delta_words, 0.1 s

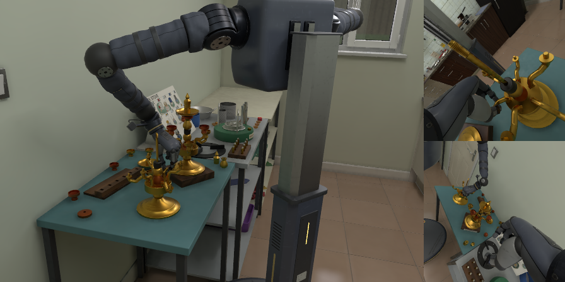R 182 167 1543, 0 100 0, -96 0 -28, 25, tips 15 19 124, 15 74 125, 6 44 74, -10 40 66, -21 40 59. L -147 519 1179, -2 100 5, -90 -4 44, 0, tips 16 -36 124, 17 -58 125, 7 -45 63, -10 -43 56, -22 -42 51. Base. Camera 656, 1 33 94, 100 -3 0

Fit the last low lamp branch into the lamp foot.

R right 0 close 1t500500500i500500500m500500499r500500500l500500500 L down 8 tipaway 0 close 1t502489497i501511496m500500500r500500500l500500500
